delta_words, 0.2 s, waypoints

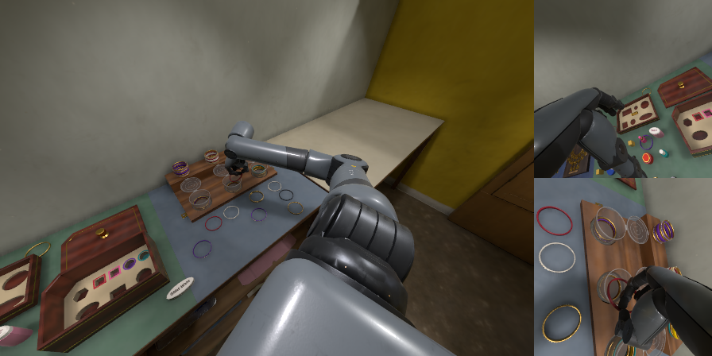R -109 521 590, 38 90 20, -92 34 20, 0, tips 17 37 107, 24 51 109, 6 45 64, -14 42 56. L -554 247 -18, 0 100 0, 81 0 -59, 96, tips 17 13 122, 29 -106 123, 6 -107 125, -18 -107 121. Base. Head -54 43. Camera 630, 0 68 73, 100 0 0

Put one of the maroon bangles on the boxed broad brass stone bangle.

R left 26 down 7 away 10 tipaway 2 tipright 3t501504498i500496498m500500500r500499501 L right 0 tipaway 0 B500500500
